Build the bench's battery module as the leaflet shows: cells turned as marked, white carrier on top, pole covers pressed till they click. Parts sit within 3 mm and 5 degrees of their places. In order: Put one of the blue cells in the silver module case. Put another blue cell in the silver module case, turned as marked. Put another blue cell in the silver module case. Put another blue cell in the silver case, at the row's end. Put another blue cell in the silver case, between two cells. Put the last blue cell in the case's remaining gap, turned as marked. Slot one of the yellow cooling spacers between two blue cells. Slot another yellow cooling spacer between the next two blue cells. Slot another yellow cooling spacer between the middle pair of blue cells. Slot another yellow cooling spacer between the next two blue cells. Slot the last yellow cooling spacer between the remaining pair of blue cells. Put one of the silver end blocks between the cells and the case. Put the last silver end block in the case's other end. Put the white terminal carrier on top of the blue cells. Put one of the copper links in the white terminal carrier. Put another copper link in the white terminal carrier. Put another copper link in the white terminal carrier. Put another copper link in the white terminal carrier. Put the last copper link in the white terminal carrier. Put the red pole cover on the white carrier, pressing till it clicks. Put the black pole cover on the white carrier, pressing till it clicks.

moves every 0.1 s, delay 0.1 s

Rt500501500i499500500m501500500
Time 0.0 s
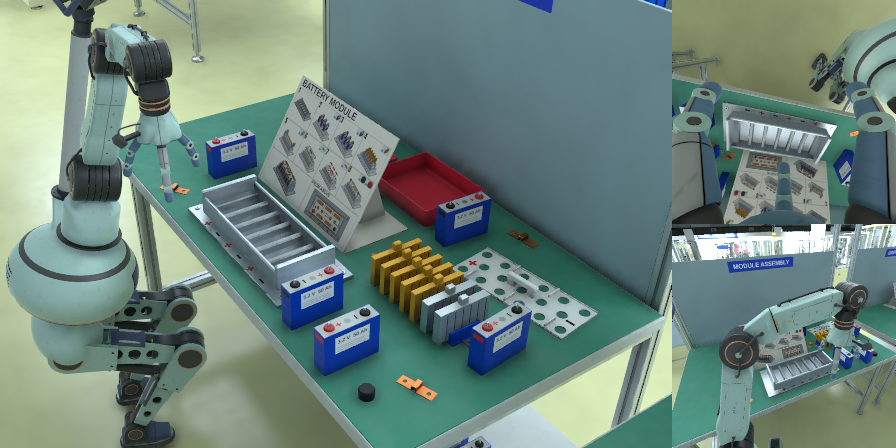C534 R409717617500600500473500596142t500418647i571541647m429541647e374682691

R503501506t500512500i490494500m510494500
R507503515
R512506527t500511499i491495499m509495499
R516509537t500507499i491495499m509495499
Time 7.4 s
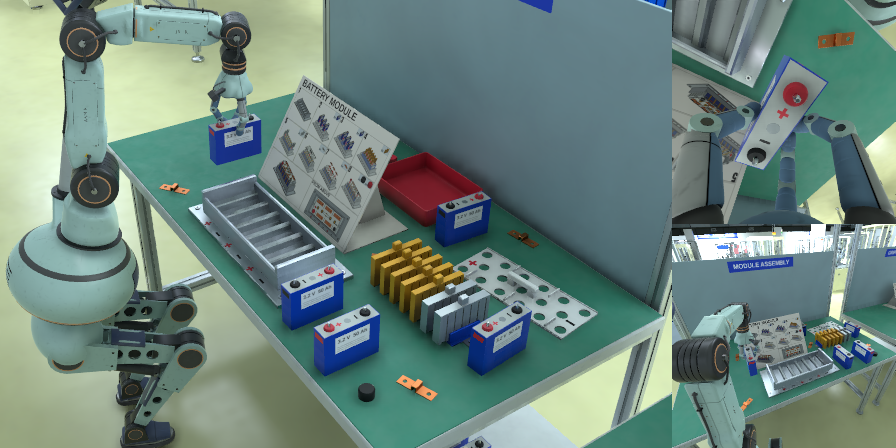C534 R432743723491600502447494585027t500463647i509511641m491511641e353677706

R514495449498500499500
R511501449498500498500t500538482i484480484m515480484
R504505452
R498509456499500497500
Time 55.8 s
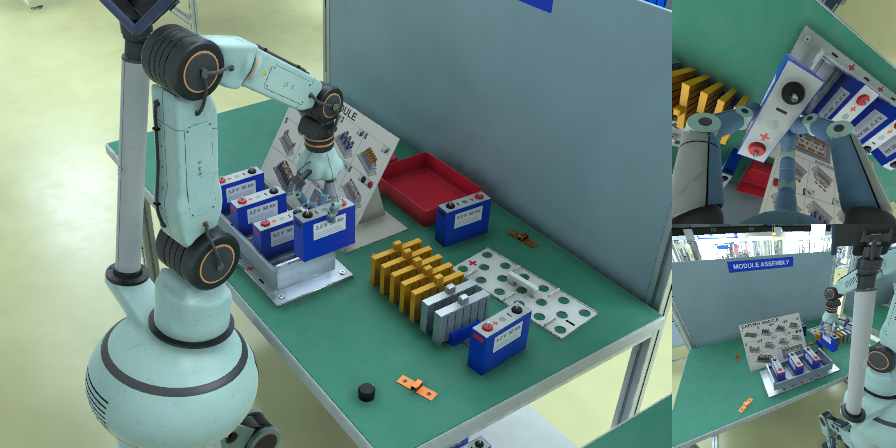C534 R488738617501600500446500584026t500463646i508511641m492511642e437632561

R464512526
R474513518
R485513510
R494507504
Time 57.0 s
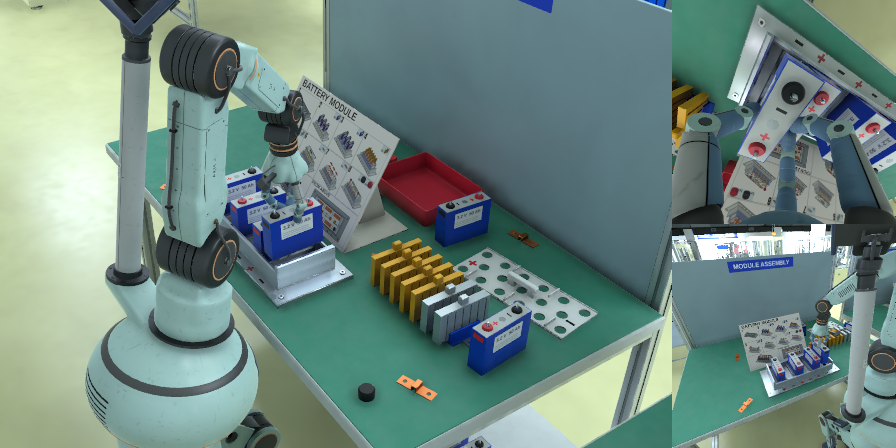C534 R473747629504600504447499585026t500463646i508511641m492511642e443633562

R496507498
R495506497
R498506499498500501500
R502508501497500503500
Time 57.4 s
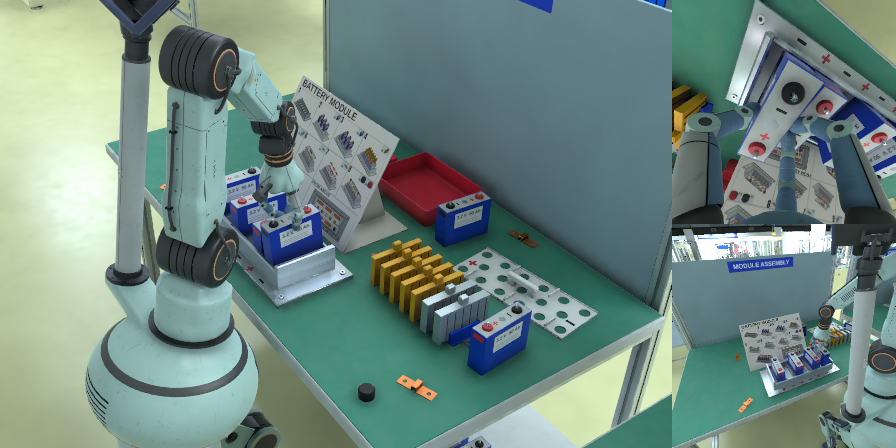C534 R472751628508599507447498585026t500463646i508511641m492511642e443633562

R505512503497500504500
R505514503497500504500
R503510501
R502504501499500501500
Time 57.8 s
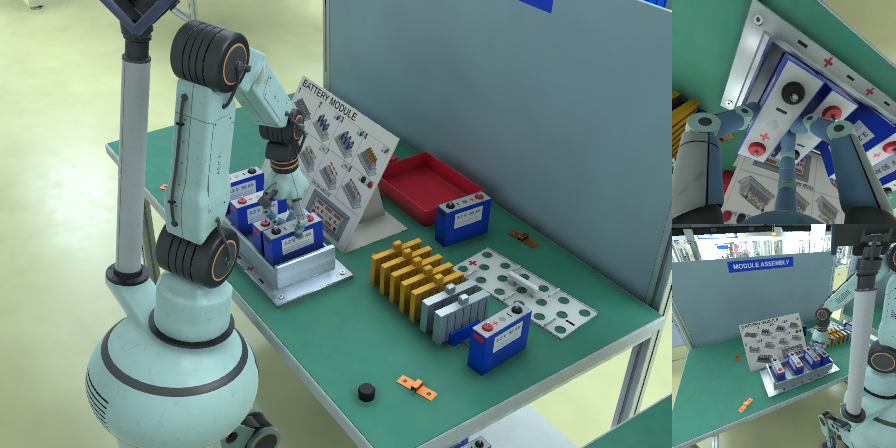C534 R473757629502600503447499585027t500463646i508511641m492511642e447634571

hold
hold
hold
hold
R500500499500500500500t500522492i498489496m503489496
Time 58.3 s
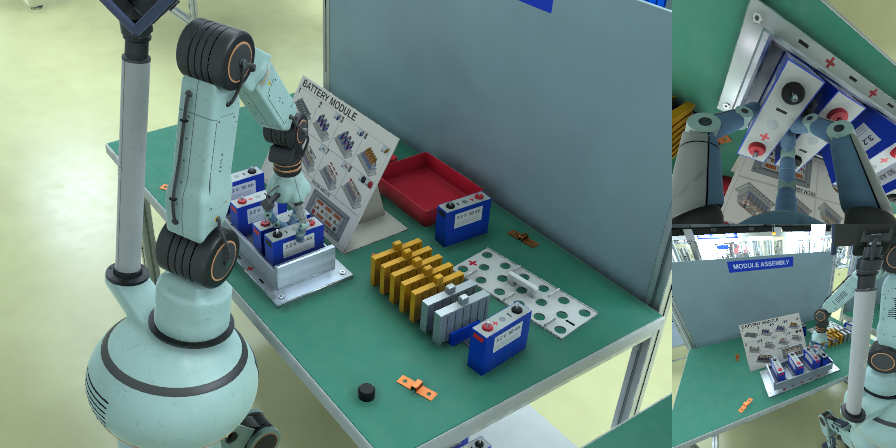C534 R474759629501600502447499585027t500463646i508511641m492511642e448634573

Rt500500501i499500500m501500500
R499498500t500498500i502501500m498501500
R499497500t500496500i504502501m496502501
R500496500t500492499i517508502m483507502
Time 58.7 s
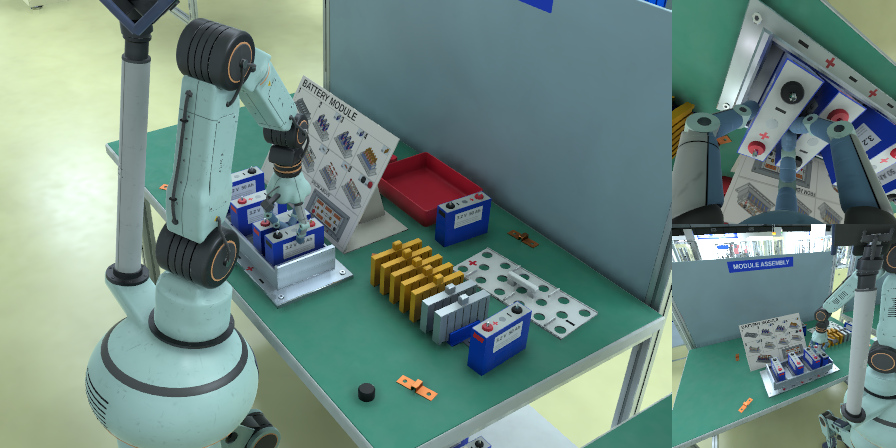C534 R474759629501600502447498585030t500459647i508512641m492512642e448634573

R500496500t500492499i526510504m475510503
R500492500t500492500i531513503m469512503
R500483500t500498500i529511502m472511501
R504473502t500504500i523509500m480508500
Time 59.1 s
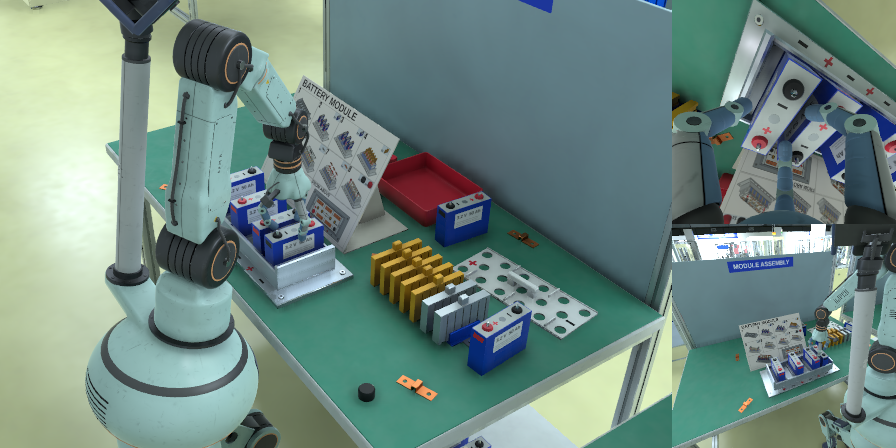C534 R474756629501600502447499585070t500451646i534521645m466521645e447634571

R511465505t500506500i509503501m497500501
R521461508t500505500i495497501m506497501
R531463512i489495501m509496501
R540466515499501500500
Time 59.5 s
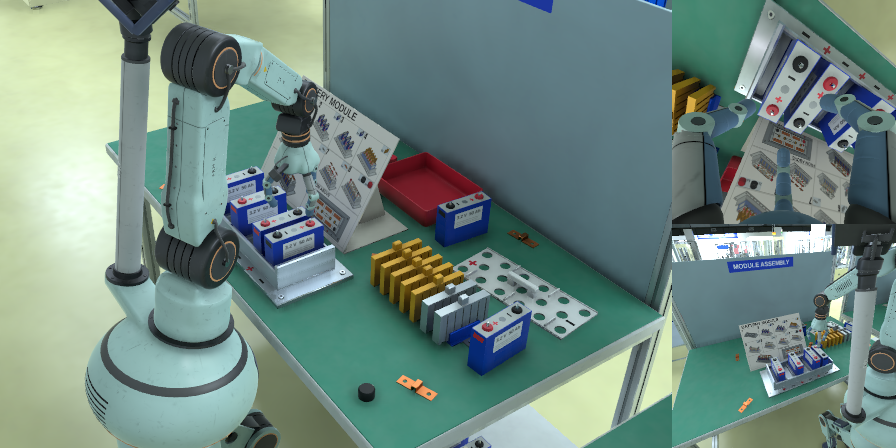C534 R480740631501600502447498585079t500456646i545525646m458524646e443633565

R544470516
R547474517499501500500
R548479518
R549483518i499500500
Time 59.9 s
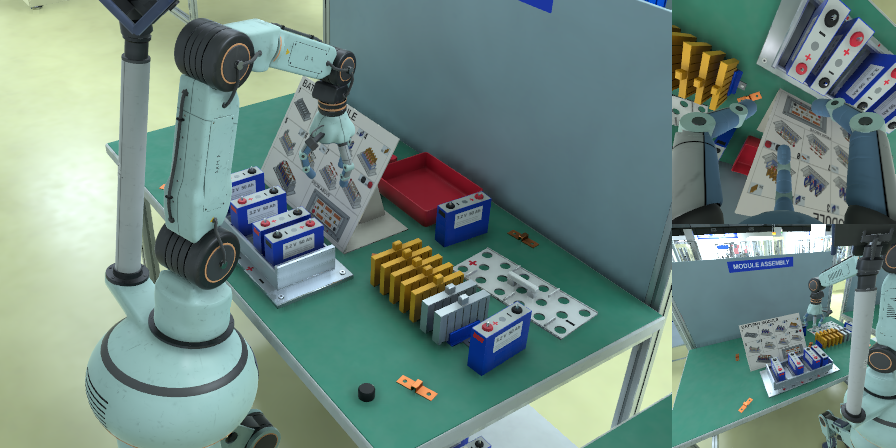C534 R499727638500600501448499585071t500457646i538521646m462522646e448634572

R550485519500501499500
R549488518
R544491516500501499500
R539494515
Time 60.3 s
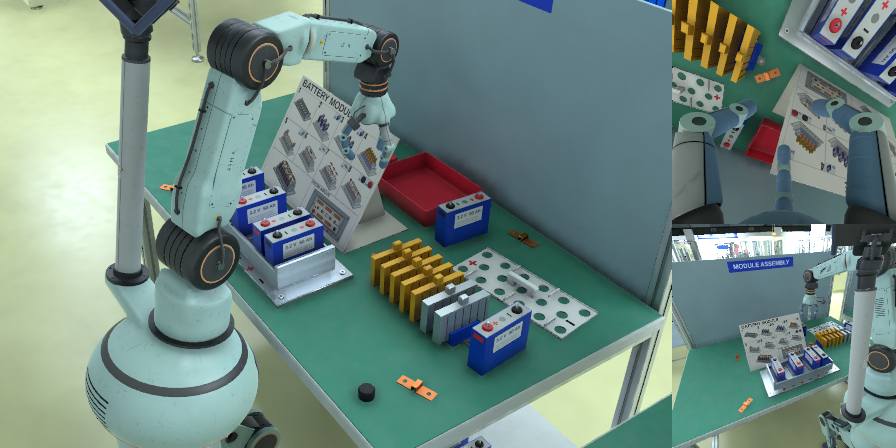C534 R521721646500600501449499586071t500457646i538522646m462522646e459638584

R535497514
R538499514500501500500
R541501515
R545505516
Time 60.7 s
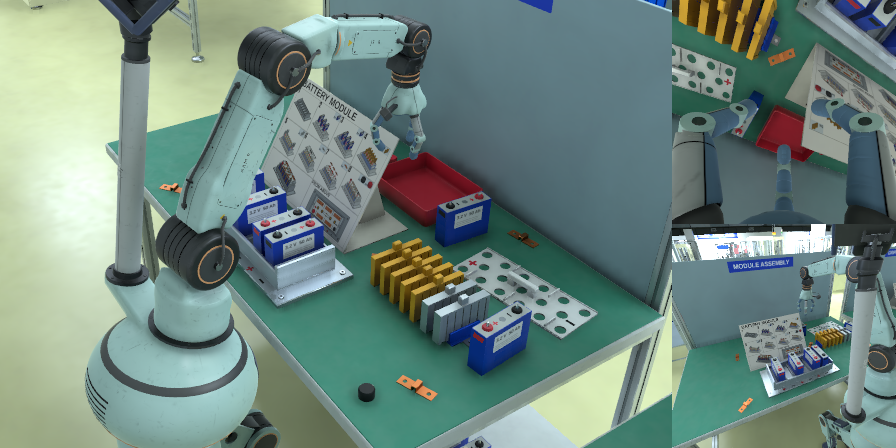C534 R537719652499600501450499587071t500457646i537522646m462522646e471646594

R546509517500501499500
R547516518
R545523517
R541531515500501499500
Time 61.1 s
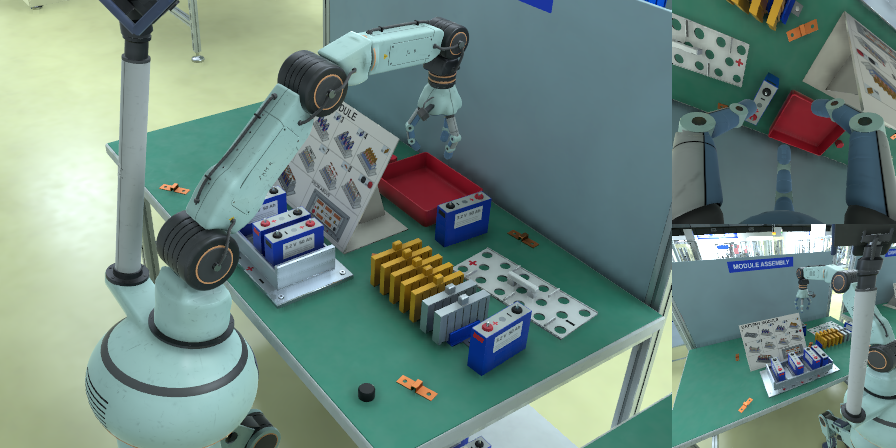C534 R558724659499600500451499587071t500457646i537522646m462522646e487661605

R536539514
R527544511500500499500
R518545507
R511541504
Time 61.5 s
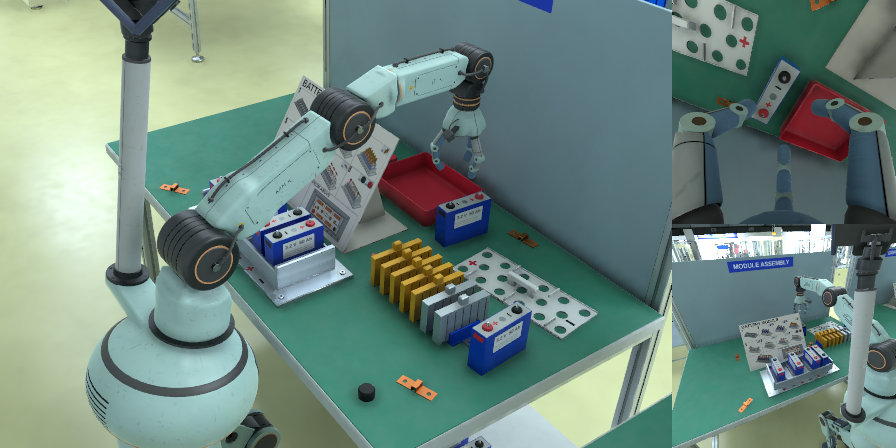C534 R571739664500600500451500587071t500457646i537522646m462522646e501684613

R505531502
R501519501
R500507500
hold
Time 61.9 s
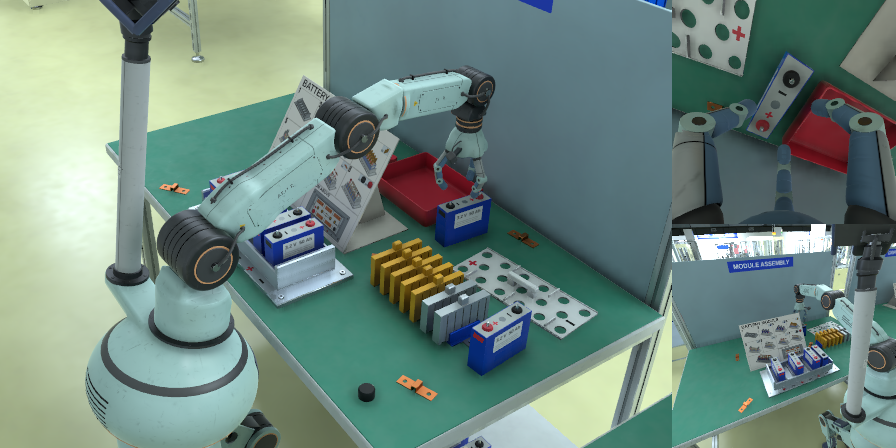C534 R574753665500600500451500587071t500457646i537522646m462522646e503689614

hold
R500500500
R500501500
R501506498500501500500
R501512497
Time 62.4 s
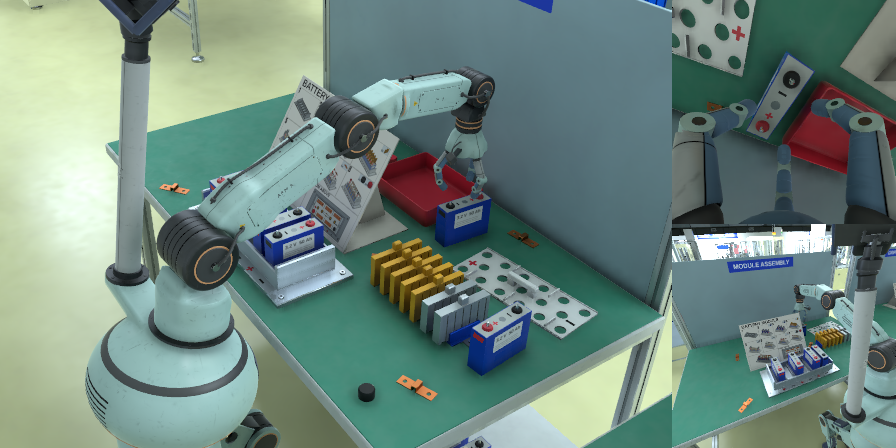C534 R574753665500600500451500587071t500457646i537522646m462522646e503689614

R501518498500501500500
R500522499
R500520500t500507499i491495499m508495499
R500513500t500503500i498499500m503498500
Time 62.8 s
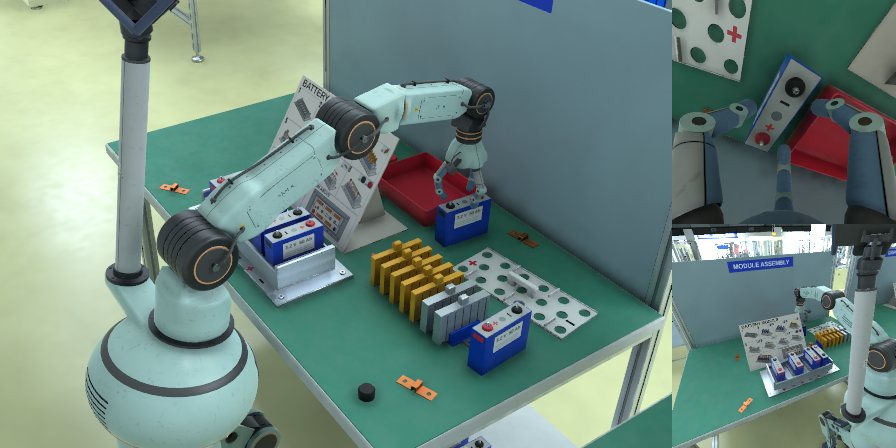C534 R574759664500600500453500588071t500457646i537522646m462522646e503689614

R500507500t500510498i488493497m512493497
R500502500t500499501i502501501m498501501
hold
Rt500498501i498499502m502499502
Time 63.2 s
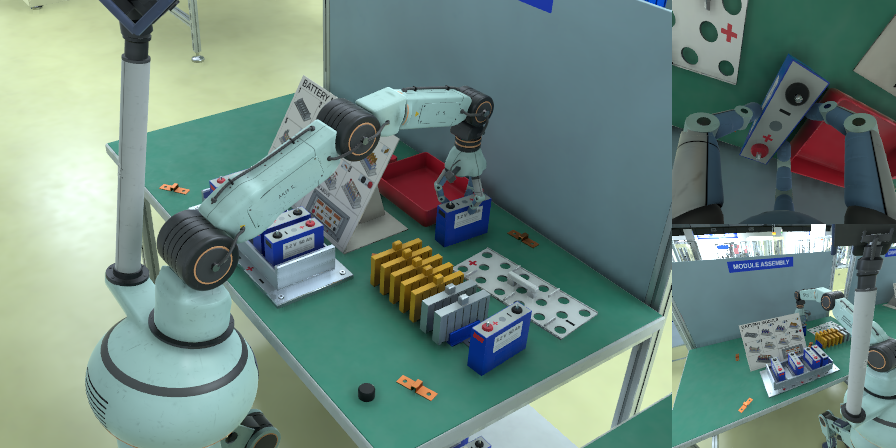C534 R574764664500600500453500588055t500463645i530517645m470517645e504690614

Ri490494500m510494500
hold
Rt500502499i498499499m501499499
Rt500515496i487492493m513492494
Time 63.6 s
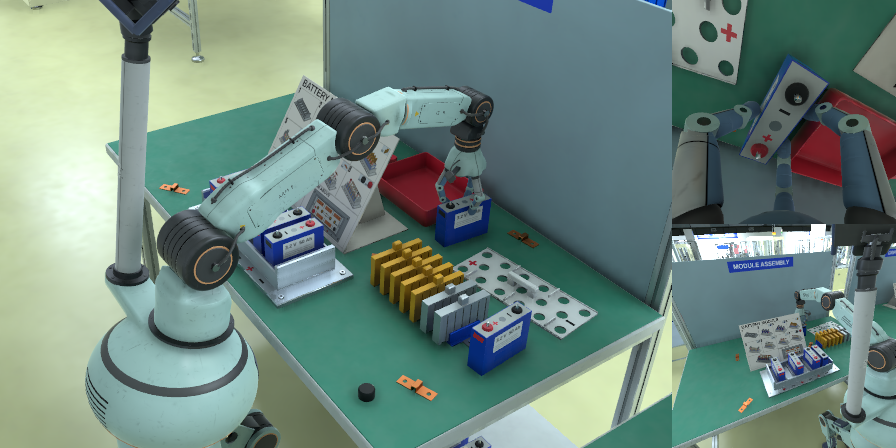C534 R574764664500600500452500588050t500461647i526515647m474515647e504690614

Rt500527491i473484484m527484485
Rt500533485i465479475m535479475
Rt500532485i473479480m527479480
Rt500537482i483479486m517479485
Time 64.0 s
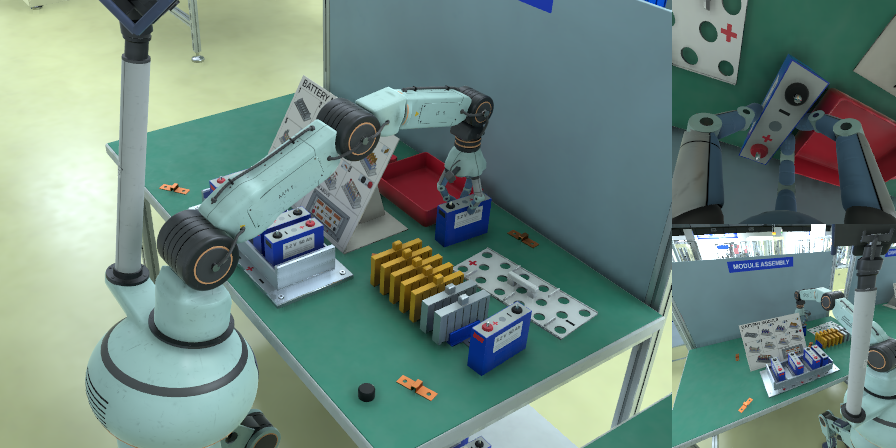C534 R574764664500600500453500588030t500465646i510513640m490513641e504690614

Rt500536484i490479491m510479491
Ri491478490m510478490
hold
Rt500536483i491476488m509477488
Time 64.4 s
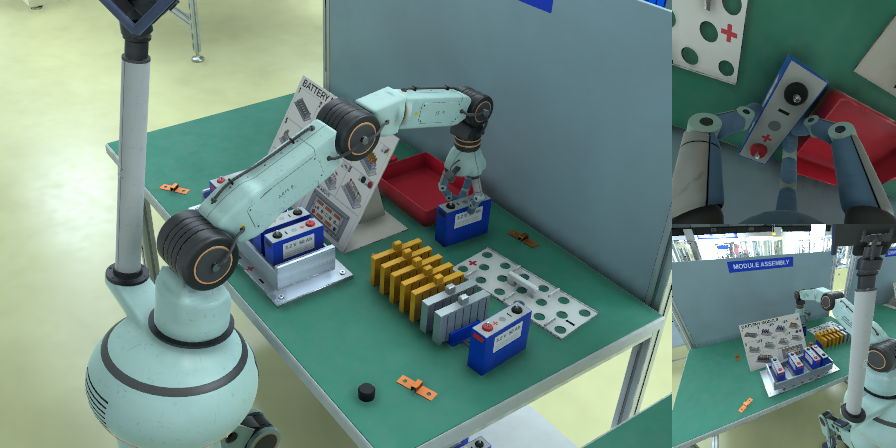C534 R574764664500600500452501588027t500465646i506513640m493513640e504690614

hold
R501499499i493476489m508476489
Rm507476489
Rt500537482i494475490m506475489
Ri495475490m505475490
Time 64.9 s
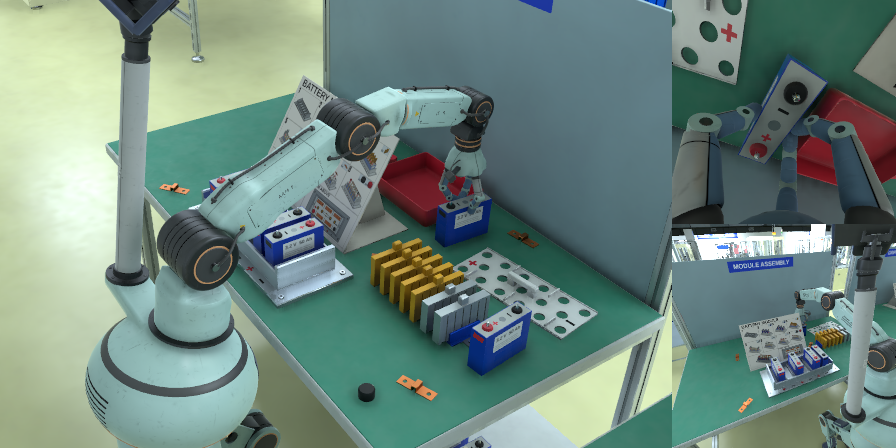C534 R574764664500600500452500588027t500465646i507512640m493512640e504690614

Ri496474491m504475490
R500494500i497474491m503474491
R500485500
R500470500i498474491m502474491
R498457500t500538481i499473491
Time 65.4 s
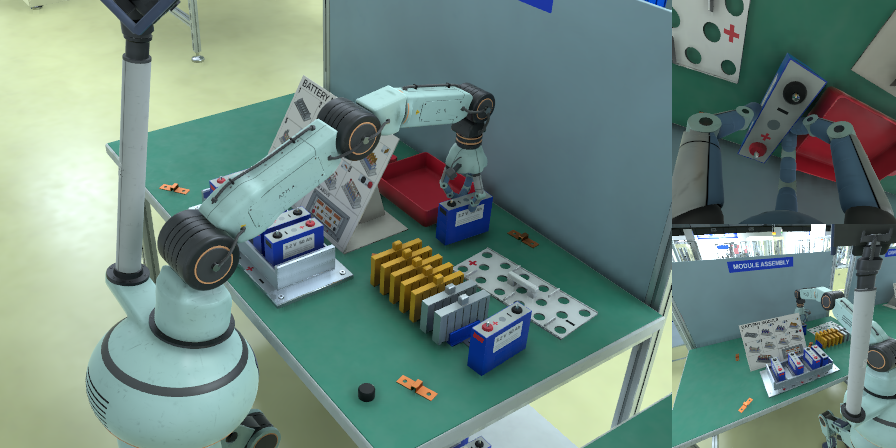C534 R574761664500600500453500588027t500464646i507512641m492512641e504690614

R496446500m501474491
R493441500
R490443500
R486446501
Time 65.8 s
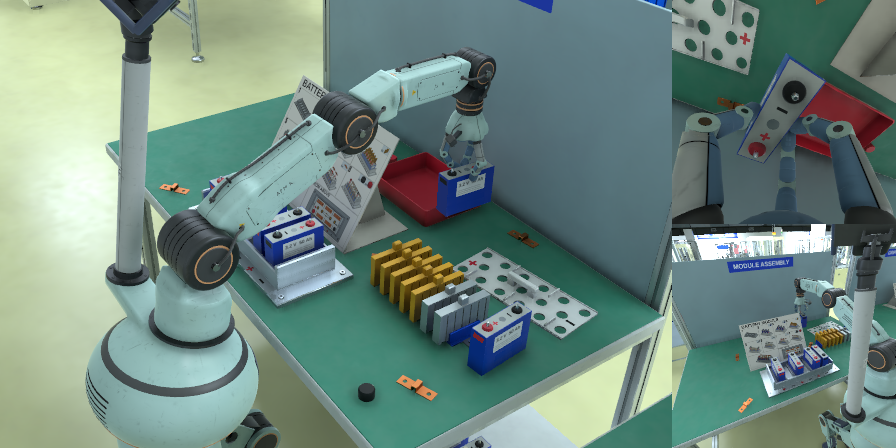C534 R572739664500600500453500588026t500463646i507511641m492511641e502686613

R482447501i500474492
R478449501499499500500
R474450501
R472453501
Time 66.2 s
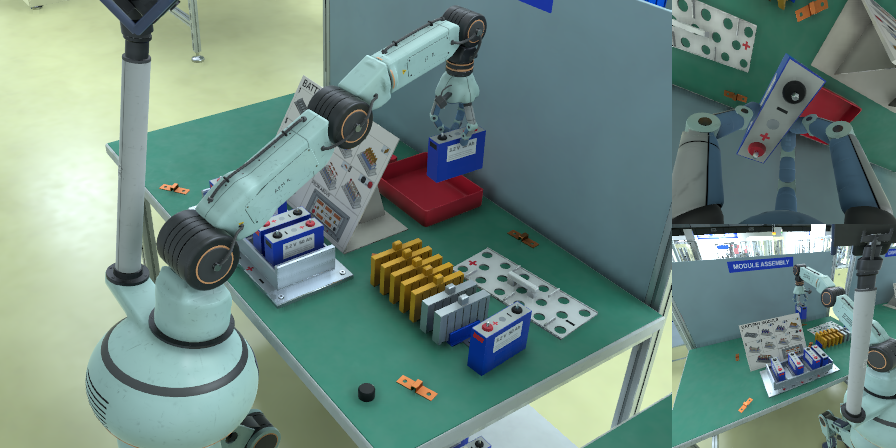C534 R564716665500600500452500588026t500463646i507511642m492511641e500684615

R470455501
R470461501
R471467501
R471470501
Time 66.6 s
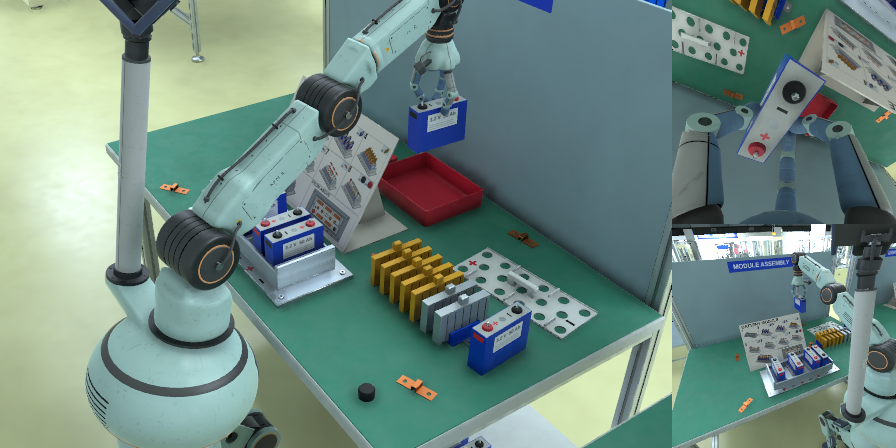C534 R554701666500600500452500588026t500463646i507511642m492511642e494678616

R468469500500499500500t500540480m501475491
R464467501
R459467502
R456468502499499500500
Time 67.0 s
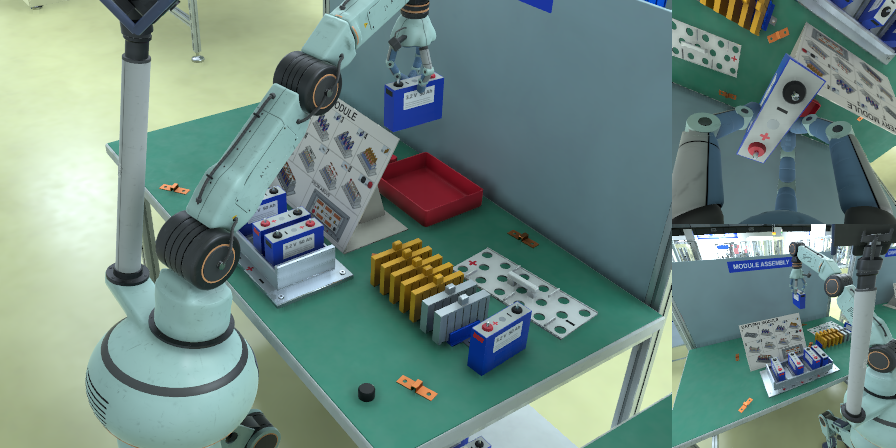C534 R538686667500600500451500587026t500463646i507511642m492511642e484665613

R454469502
R452472502
R450475503500499500500
R450478503
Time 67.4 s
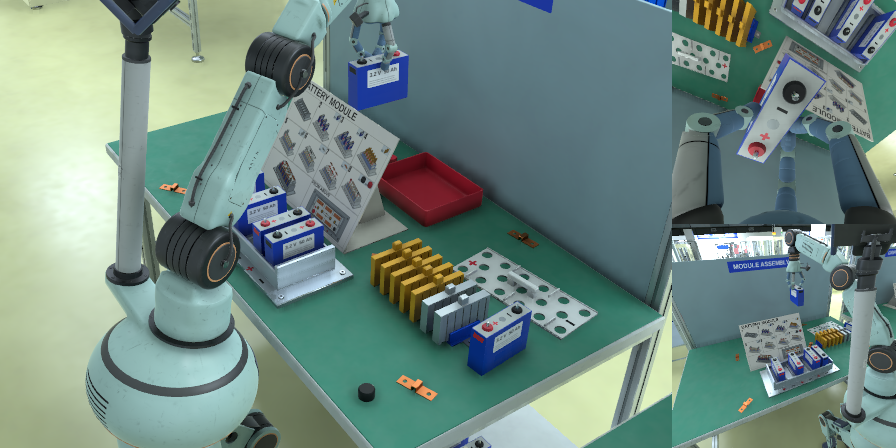C534 R517674669501600500450501587026t500463646i507511642m492511642e472654609

R449481503
R448485503500499500500
R446489503
R445493503
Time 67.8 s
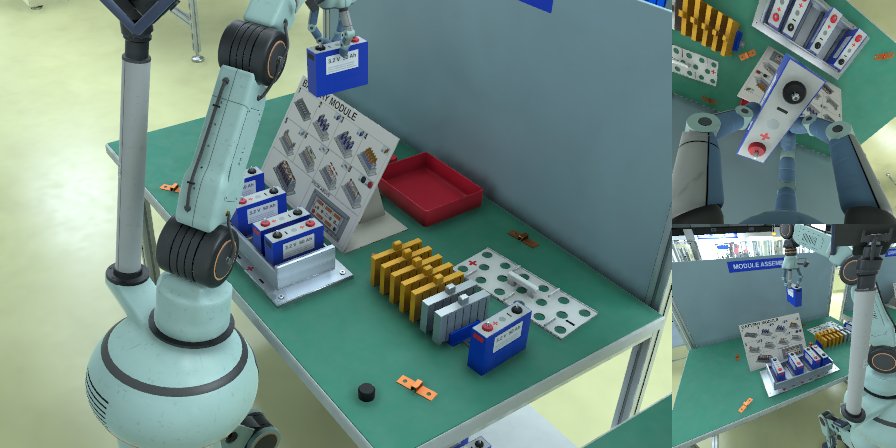C534 R495668671501600500449501586026t500463646i507511642m492511642e460645603

R446499503499499501500
R448505504
R450512504
R452519503500499500500
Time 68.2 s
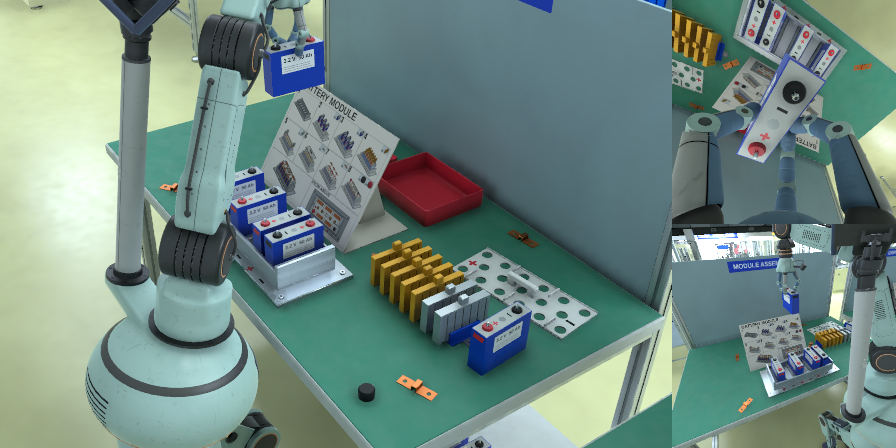C534 R474669673501600499449501586026t500463646i507511642m492511642e452640596

R455526503
R462532502
R468539502500499501500
R474542502
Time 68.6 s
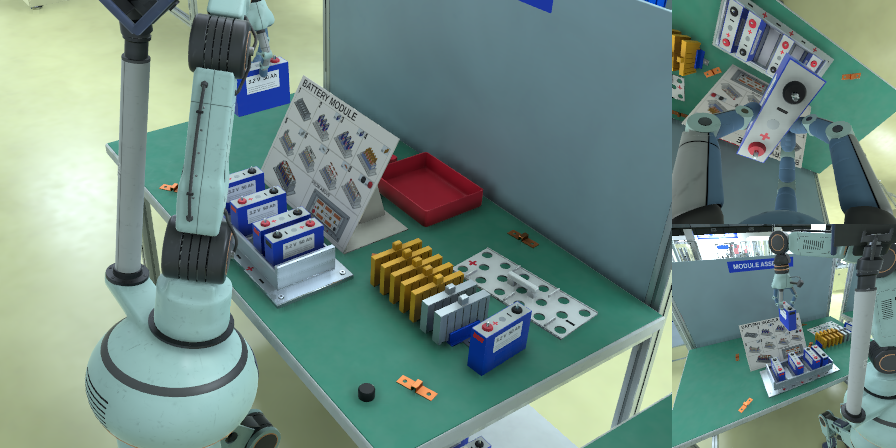C534 R455682674502600499448502585026t500463646i507511642m492511642e448637590

R481545501
R487549501
R493548500
R496550500
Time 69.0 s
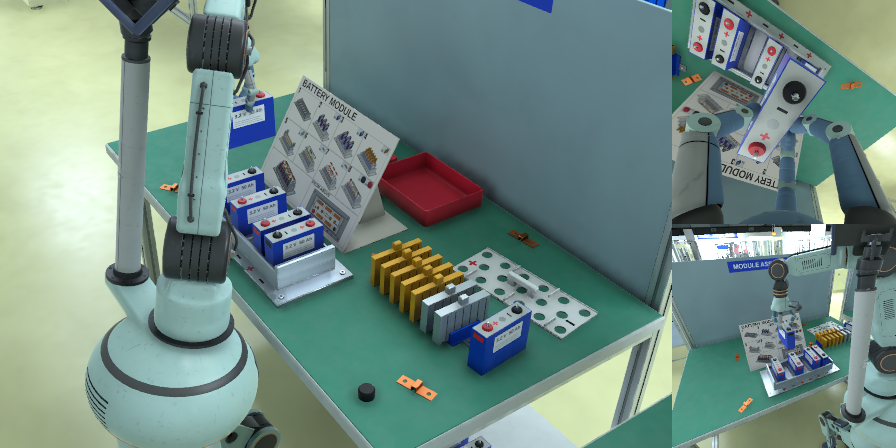C534 R446703675501600500447501585026t500463646i507511642m492511642e447637589

R499549500
R500550499
R501549499
R501544499
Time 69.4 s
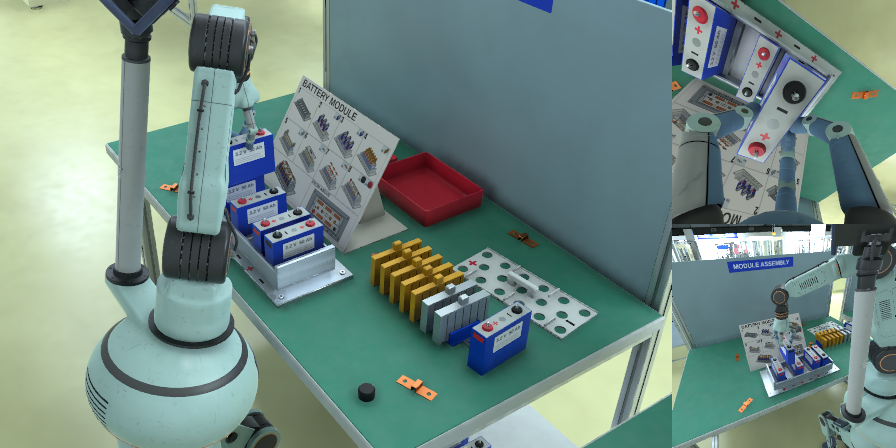C534 R445730675501600499447501585026t500463646i507511642m492511642e447638593

R500535499
R500526499
R500514500
R500503500
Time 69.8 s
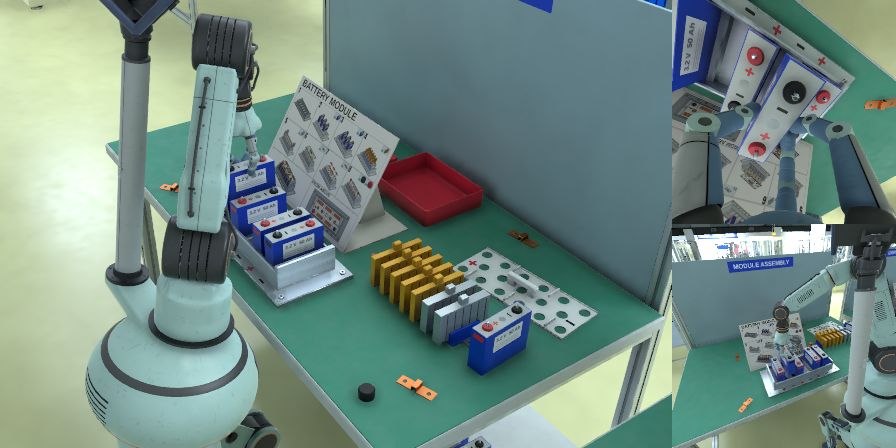C534 R445745675501600500447501585026t500463646i507511642m492511642e447641599

R500498499
hold
hold
R498498500502500498500
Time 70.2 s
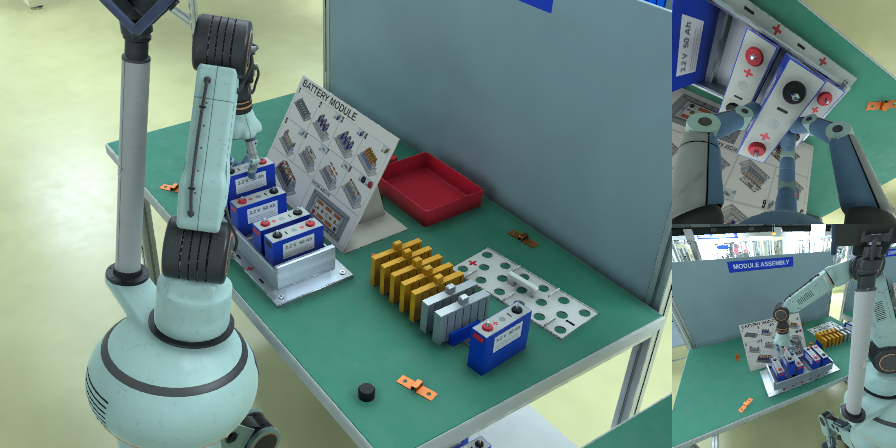C534 R445746675501600500447501585026t500463646i507511642m492511642e447641600

R496500499505499496500
R496504498504499496500
R496506498502499497500
R496507497501500498500
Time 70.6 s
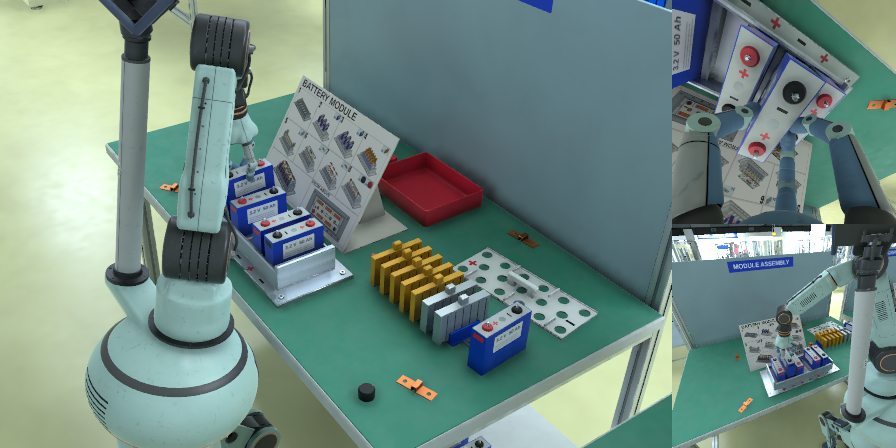C534 R444748675505600505446499584026t500463646i507511642m492511642e447640598

R496506497
R499506499499500502500
R503508501497500503500
R505512502496500504500
